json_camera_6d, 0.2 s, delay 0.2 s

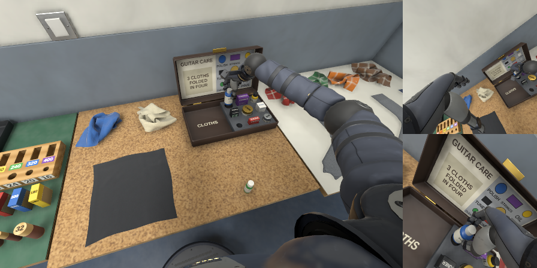R 130 -184 802, 0 62 78, -35 -74 58, 28, tips 15 24 124, 25 69 125, 6 65 125, -10 43 56, -22 42 51. L -47 -260 288, 0 62 79, 31 75 -59, 96, tips 15 12 123, 21 -106 124, 4 -106 125, -13 -107 122, -28 -104 102. Base. Head -18 52. Camera 625, 0 -62 -79
{"right": {"position": [0.130, -0.184, 0.802], "rotation": [-0.938, 0.272, -0.212, -0.345, -0.735, 0.583], "gripper": 0.028, "thumb": [0.015, 0.024, 0.124], "index": [0.025, 0.069, 0.125], "middle": [0.006, 0.065, 0.125], "ring": [-0.010, 0.043, 0.056], "little": [-0.022, 0.042, 0.051]}, "left": {"position": [-0.047, -0.260, 0.288], "rotation": [0.951, -0.244, 0.190, 0.309, 0.750, -0.585], "gripper": 0.096, "thumb": [0.015, 0.012, 0.123], "index": [0.021, -0.106, 0.124], "middle": [0.004, -0.106, 0.125], "ring": [-0.013, -0.107, 0.122], "little": [-0.028, -0.104, 0.102]}, "base": [0.000, 0.000, 0.000], "head": [-0.313, 0.908]}

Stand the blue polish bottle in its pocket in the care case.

{"right": {"position": [0.131, -0.173, 0.816], "rotation": [-0.939, 0.272, -0.210, -0.344, -0.737, 0.581], "gripper": 0.013, "thumb": [0.018, 0.049, 0.117], "index": [0.022, 0.054, 0.121], "middle": [0.006, 0.055, 0.121], "ring": [-0.010, 0.043, 0.056], "little": [-0.021, 0.041, 0.052]}, "left": {"position": [-0.047, -0.260, 0.288], "rotation": [0.951, -0.244, 0.190, 0.309, 0.750, -0.585], "gripper": 0.096, "thumb": [0.015, 0.012, 0.123], "index": [0.021, -0.106, 0.124], "middle": [0.004, -0.106, 0.125], "ring": [-0.013, -0.107, 0.122], "little": [-0.028, -0.104, 0.102]}, "base": [0.000, 0.000, 0.000], "head": [-0.311, 0.908]}
